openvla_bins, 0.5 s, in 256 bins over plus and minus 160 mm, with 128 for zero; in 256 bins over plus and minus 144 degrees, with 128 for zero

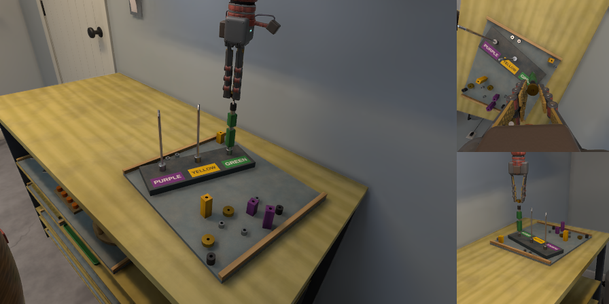R 15 -169 733, -8 83 55, 30 -51 81, 26. Base. Camera 496, 8 -83 -54

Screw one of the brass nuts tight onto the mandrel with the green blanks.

129 130 129 128 128 128 41 128 128 128
